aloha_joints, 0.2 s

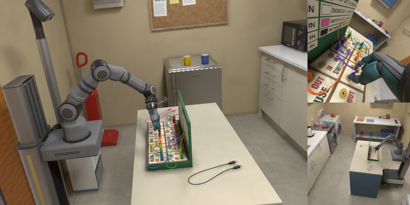R joints 5 38 26 97 124 -72 -26, 503 3 92, 20 -4 -98, -21 -98 0, 12, tips 13 23 105, 18 55 106, 5 39 76. Torso joints 544. Base. Camera 466 -1264 756, 2 93 -37, 99 -5 -9
[0.086, 0.665, 0.451, 1.698, 2.158, -1.264, -0.457, 0.14, 0.013, 0.023, 0.105, 0.018, 0.055, 0.106, 0.005, 0.039, 0.076, 0.544, 0.000, 0.000, 0.000]

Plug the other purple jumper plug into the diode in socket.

[0.086, 0.665, 0.451, 1.698, 2.157, -1.264, -0.457, 0.20, 0.013, 0.022, 0.105, 0.017, 0.056, 0.106, 0.004, 0.051, 0.089, 0.544, 0.000, 0.000, 0.000]
